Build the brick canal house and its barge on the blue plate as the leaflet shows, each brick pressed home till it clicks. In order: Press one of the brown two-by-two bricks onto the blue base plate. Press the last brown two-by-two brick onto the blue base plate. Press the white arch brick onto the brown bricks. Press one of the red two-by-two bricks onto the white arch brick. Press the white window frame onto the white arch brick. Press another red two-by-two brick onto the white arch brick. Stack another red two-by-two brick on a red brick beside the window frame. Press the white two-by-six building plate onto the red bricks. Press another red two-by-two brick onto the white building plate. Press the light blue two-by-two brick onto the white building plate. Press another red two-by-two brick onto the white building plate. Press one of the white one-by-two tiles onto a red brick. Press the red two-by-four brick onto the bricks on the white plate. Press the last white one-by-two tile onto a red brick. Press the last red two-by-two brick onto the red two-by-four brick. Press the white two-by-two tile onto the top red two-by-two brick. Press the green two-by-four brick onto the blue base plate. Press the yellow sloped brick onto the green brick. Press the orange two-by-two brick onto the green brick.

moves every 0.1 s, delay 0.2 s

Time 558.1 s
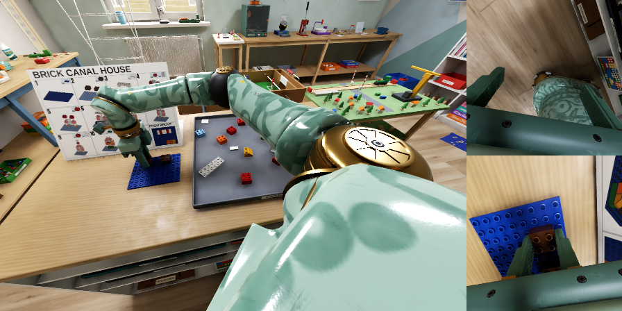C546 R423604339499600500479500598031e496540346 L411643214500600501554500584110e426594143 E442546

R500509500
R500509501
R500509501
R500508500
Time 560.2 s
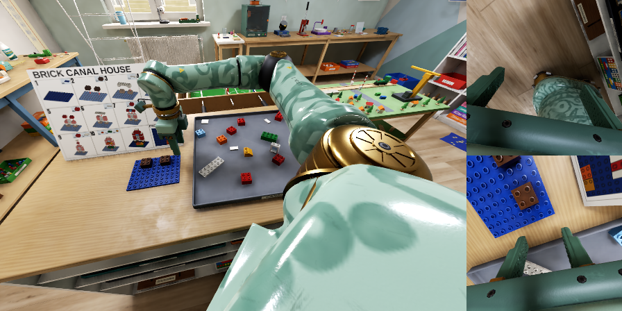C546 R459592347498600500502500600050e533534356 L412643214500600501554499584110e427594143 E442546

R564496509500515499500
R565497508500515499500
R565497508499515499500
R565497507499515499500
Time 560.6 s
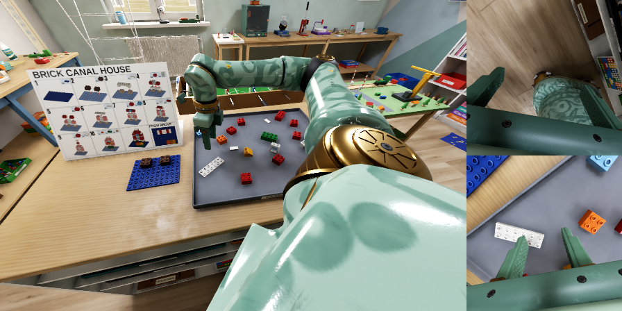C546 R486590351498600500524500597050e560536352 L412643214500600501554499584110e427594143 E442546

R564498506499515498500
R564499505500515498500e552513465
R565500505500516499500
R565501504499516499500
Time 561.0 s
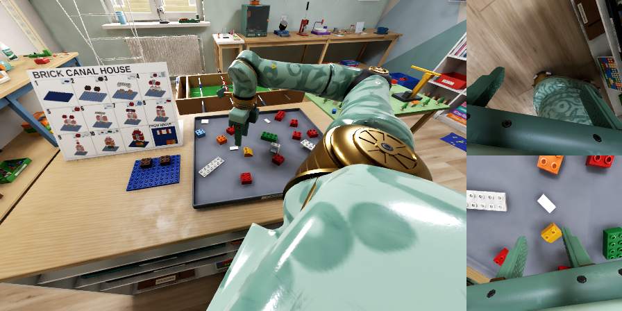C546 R513589354499600500545500589050e584541339 L412643214500600501554499584110e427594143 E442546

R565501503499515499500
R564502503500515499500e535502451
R566504502500515499500e530503449
R565506501500515499500e524502451
